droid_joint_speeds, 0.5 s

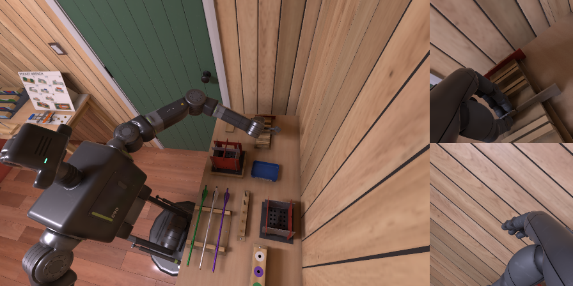R joints 17 42 13 130 85 -41 71, 410 -194 452, 17 98 11, 96 -19 19, 96, tips 15 -12 123, 21 106 124, 4 106 125, -13 107 122, -28 104 102. L joints 68 63 -88 69 45 -84 114, 451 621 38, -1 11 -99, 13 -99 -11, 4, tips 15 -35 124, 23 -55 126, 7 -54 126, -10 -41 66, -21 -39 59. Torso joints 351. Base. Camera 590 -54 981, -32 47 -82, 93 33 -17

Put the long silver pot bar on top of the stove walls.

[0.00, 0.00, 0.00, 0.00, 0.00, 0.00, 0.00, 0.00, 0.000, 0.000, 0.000, 0.000, 0.000, 0.000, 0.000, 0.000, 0.000, 0.000, 0.000, 0.000, 0.000, 0.000, 0.000, -0.01, 0.00, 0.00, 0.00, 0.00, 0.00, 0.01, 1.00, 0.000, -0.015, -0.005, -0.001, 0.012, -0.003, -0.002, 0.010, -0.003, 0.000, 0.000, -0.002, 0.000, 0.000, 0.000, 0.000, 0.000, 0.000, 0.000]
